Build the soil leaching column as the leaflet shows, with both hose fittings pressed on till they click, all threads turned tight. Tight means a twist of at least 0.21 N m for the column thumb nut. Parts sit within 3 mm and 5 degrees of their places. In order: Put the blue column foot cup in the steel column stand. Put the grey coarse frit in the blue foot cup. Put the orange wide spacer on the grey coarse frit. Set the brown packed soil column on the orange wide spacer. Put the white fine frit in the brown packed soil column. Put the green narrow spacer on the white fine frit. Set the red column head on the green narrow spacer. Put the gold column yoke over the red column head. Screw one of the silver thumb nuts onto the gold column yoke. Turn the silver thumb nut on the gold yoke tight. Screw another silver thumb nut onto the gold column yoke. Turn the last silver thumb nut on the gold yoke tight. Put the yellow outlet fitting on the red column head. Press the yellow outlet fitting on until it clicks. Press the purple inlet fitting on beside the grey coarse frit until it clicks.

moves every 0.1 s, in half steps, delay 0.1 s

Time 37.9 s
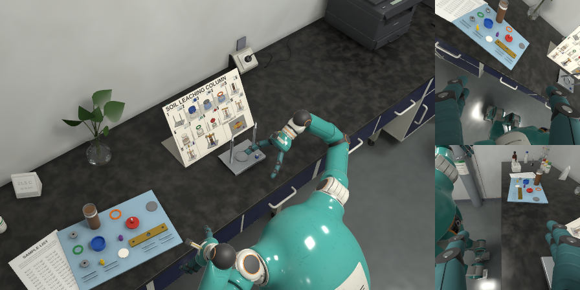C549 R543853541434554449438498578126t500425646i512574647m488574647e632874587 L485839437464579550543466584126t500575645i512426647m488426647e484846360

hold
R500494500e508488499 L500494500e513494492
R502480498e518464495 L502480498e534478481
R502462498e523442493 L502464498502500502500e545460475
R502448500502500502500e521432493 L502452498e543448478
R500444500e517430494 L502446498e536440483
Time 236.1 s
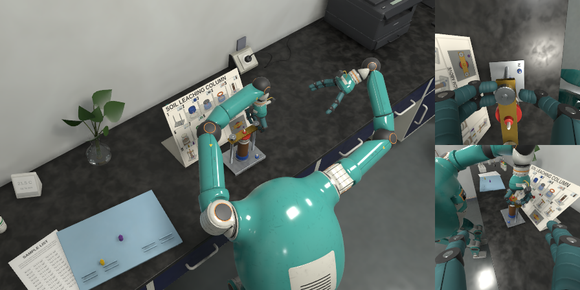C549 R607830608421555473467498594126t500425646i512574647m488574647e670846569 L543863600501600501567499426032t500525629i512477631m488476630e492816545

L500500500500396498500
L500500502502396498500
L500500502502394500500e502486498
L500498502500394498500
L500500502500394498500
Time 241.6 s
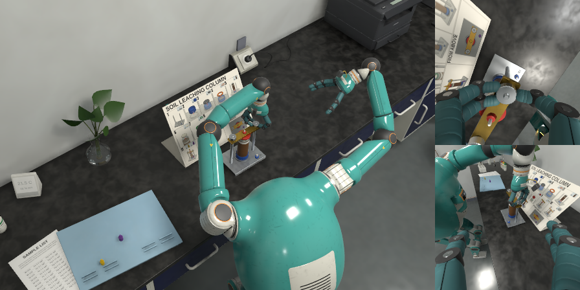C549 R607830608421555473467498594126t500425646i512574647m488574647e670846569 L542863600501600501584500445020t500519628i512482630m488482630e492816545

L502502500500610502500
L502502498498610502500
L502502500498610502500
L504502499498610502500
L504502497500602502500
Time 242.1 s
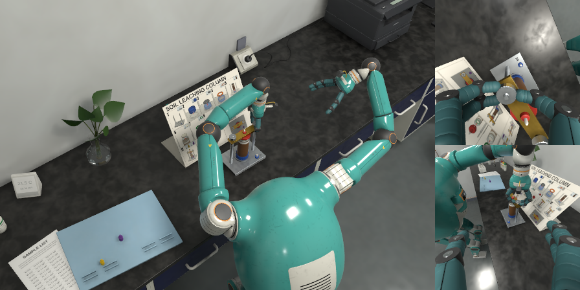C549 R607830608421555473467498594126t500425646i512574647m488574647e670846569 L542863600501600501487501401020t500519628i512482630m488482630e492818546

L504502497500564500500
L504502497498524500500
hold
hold
L500500500500500500500
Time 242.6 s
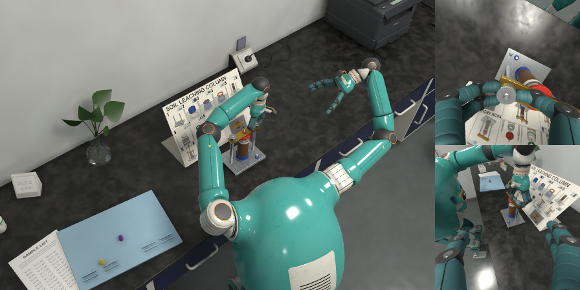C549 R607830608421555473467498594126t500425646i512574647m488574647e670846569 L541863600501600500450501413020t500519628i512482630m488482630e492819546

hold
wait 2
L504502497500498500500t500496498
L504502497500494500500t500498499i500502499m500502499
L504502497500484500500t500501500i500499500m500499500
L504502497500472500500t500502500i500498500m500498500
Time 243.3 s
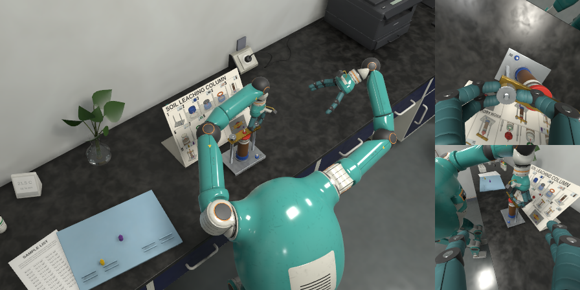C549 R607830608421555473467498594126t500425646i512574647m488574647e670846569 L542863600501600500453501412020t500520628i512482630m488482630e492819546

L504502497500448500500t500503500i500496500m500497500
L502502498500424500500t500504500i500495500m500496500
L502500500502406498500
L500498500502398498500i500498500
L500498502502394498500
